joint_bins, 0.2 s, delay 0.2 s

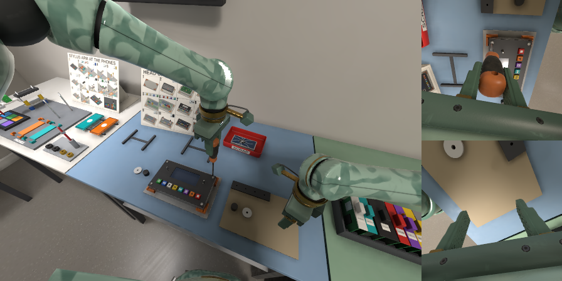R joints 78 55 -95 135 100 -101 56, 318 -207 96, -1 -1 -100, 83 -56 -1, 73. L joints 128 8 -128 97 142 -69 151, 447 31 220, -1 0 -100, -90 44 0, 31. Torso joints 355. Base. Camera 140 8 572, 69 7 -72, 10 -100 0

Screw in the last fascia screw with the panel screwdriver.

128 128 128 128 128 128 128 170 122 130 133 128 121 124 108 0 128 128 128 128
